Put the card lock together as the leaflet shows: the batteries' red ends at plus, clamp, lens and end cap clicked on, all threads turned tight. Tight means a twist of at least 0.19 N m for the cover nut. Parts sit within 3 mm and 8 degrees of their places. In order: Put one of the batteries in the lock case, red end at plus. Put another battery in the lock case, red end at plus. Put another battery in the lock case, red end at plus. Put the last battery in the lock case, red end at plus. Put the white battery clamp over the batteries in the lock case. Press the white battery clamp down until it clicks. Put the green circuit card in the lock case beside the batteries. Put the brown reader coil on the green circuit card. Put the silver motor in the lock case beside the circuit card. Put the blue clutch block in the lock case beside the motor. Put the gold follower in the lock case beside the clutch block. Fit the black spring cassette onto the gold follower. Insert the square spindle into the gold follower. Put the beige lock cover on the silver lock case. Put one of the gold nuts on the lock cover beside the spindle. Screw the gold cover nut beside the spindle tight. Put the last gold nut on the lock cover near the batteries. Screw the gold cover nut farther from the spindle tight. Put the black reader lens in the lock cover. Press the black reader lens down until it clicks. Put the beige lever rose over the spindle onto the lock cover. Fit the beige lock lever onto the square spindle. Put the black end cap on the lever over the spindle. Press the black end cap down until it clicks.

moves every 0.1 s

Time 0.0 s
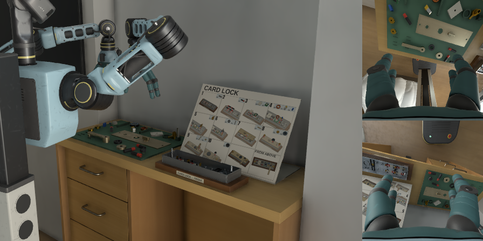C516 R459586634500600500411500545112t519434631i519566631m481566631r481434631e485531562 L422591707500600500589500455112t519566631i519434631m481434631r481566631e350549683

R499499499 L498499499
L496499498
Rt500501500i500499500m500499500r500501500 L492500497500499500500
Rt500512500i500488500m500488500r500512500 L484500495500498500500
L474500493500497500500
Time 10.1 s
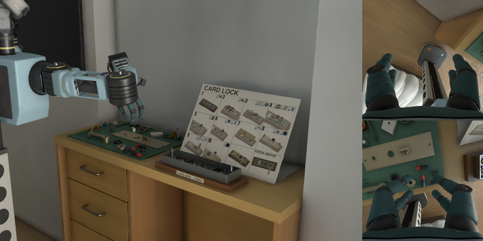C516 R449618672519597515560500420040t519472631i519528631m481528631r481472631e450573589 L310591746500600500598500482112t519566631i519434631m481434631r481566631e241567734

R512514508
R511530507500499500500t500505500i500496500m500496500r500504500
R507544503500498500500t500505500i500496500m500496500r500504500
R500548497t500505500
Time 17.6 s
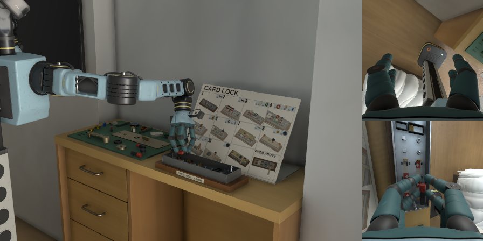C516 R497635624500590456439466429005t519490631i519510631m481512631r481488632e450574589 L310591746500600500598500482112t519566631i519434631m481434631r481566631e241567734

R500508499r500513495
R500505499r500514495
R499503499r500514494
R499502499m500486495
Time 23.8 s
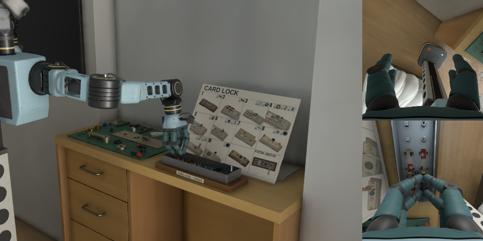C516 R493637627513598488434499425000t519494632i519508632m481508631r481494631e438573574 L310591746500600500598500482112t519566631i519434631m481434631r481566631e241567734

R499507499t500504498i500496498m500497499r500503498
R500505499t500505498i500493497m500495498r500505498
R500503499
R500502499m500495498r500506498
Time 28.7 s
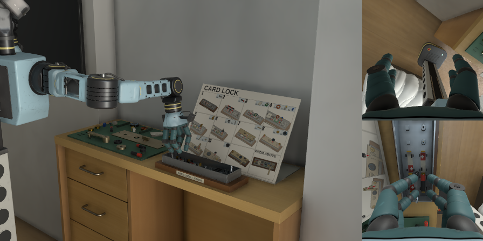C516 R493635626513598488434500425017t519483631i519517631m481516631r481484631e437573574 L310591746500600500598500482112t519566631i519434631m481434631r481566631e241567734

R499499500
hold
Rt500501500i500499500m500499500
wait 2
R495491506501490500500t500497500i500502500m500503500r500497500
R489484513501479500500t500497500
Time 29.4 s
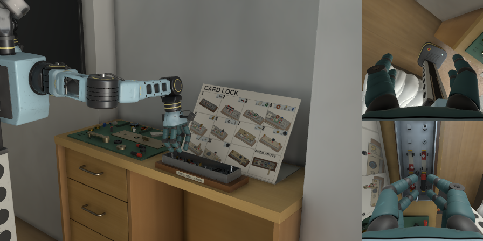C516 R493634627513599489438500421018t519483631i519517631m481516631r481483631e437573574 L310591746500600500598500482112t519566631i519434631m481434631r481566631e241567734

R482480522501465501500r500498500
R477482529500454501500e499502498
R475486533500447501500e500503500
R474490535501444502500e502503502
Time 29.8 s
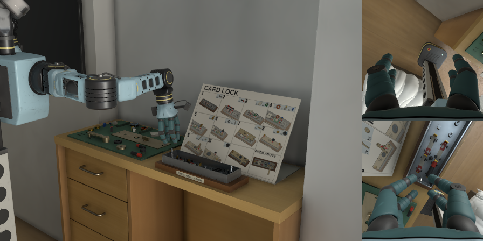C516 R486628636516599497484500401021t519481631i519518631m481519631r481482631e436573573 L310591746500600500598500482112t519566631i519434631m481434631r481566631e241567734

R473493536501444502500e504502504
R473495536500443502500
R473497536500443502500
R473498536500443502500
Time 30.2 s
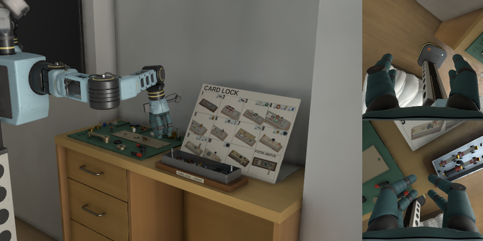C516 R477627648513599506547499412021t519481631i519518631m481519631r481482631e438573575 L310591746500600500598500482112t519566631i519434631m481434631r481566631e241567734

R473500537500443502500
R474501537499443502500
R474502537499443501500
R474503536499443501500
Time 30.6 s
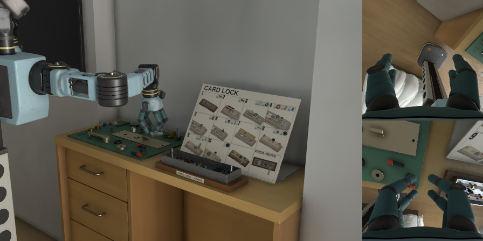C516 R469627661505599510591500458021t519481631i519518631m481519631r481482631e444573580 L310591746500600500598500482112t519566631i519434631m481434631r481566631e241567734

R473505536499443501500
R473507536499444501500
R473509537499444500500
R474512536499445500500
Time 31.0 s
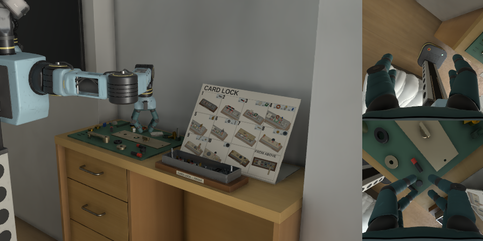C516 R460630673498600509598500520021t519481631i519518631m481519631r481482631e451573590 L310591746500600500598500482112t519566631i519434631m481434631r481566631e241567734

R476516533499449500500
R480519528500457500500
R485519519500470500500
R491517511500482500500
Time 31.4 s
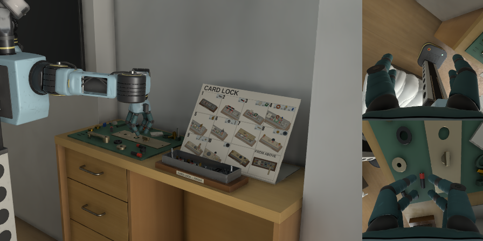C516 R454636681494600506579500562021t519481631i519518631m481519631r481482631e456575601 L310591746500600500598500482112t519566631i519434631m481434631r481566631e241567734

R496512504
R498509501
R499505499501499500500
R499503499
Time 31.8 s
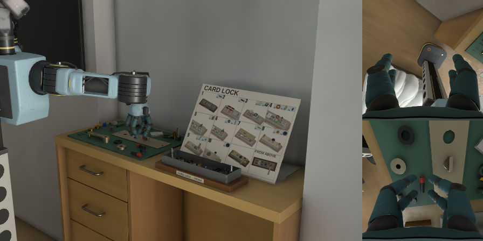C516 R453639682494600506575500566021t519481631i519518631m481519631r481482631e456576603 L310591746500600500598500482112t519566631i519434631m481434631r481566631e241567734

hold
hold
R500500499
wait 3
R499508499
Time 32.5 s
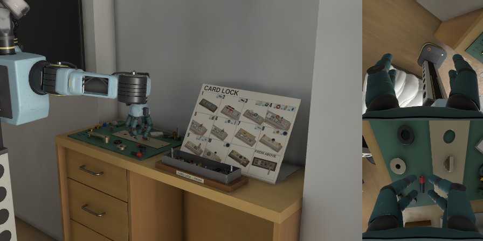C516 R453639682494600507575500566021t519481631i519518631m481519631r481482631e456576602 L310591746500600500598500482112t519566631i519434631m481434631r481566631e241567734

R498517499
R498522499500500499500
R498521499e502501503
R498517499e502498503
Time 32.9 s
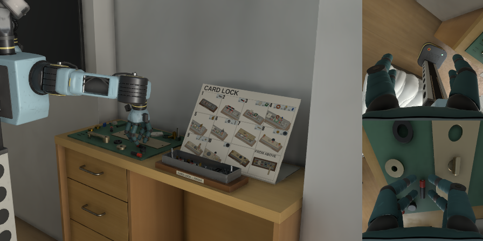C516 R453646682494600506575500566021t519481631i519518631m481519631r481482631e456577603 L310591746500600500598500482112t519566631i519434631m481434631r481566631e241567734

R499513499e501499503
R499509499
hold
R500502499
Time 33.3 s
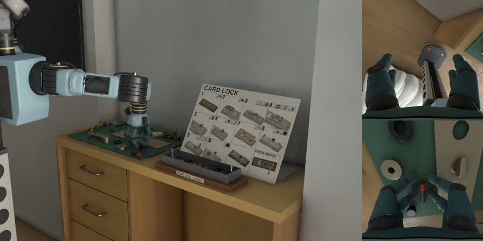C516 R452649682495600506575500566021t519481631i519518631m481519631r481482631e457577604 L310591746500600500598500482112t519566631i519434631m481434631r481566631e241567734

hold
Rt500504500i500496500m500495500r500506500
hold
R499500500t500504500i500496500m500495500
Rt500504500i500496500m500495500r500505500
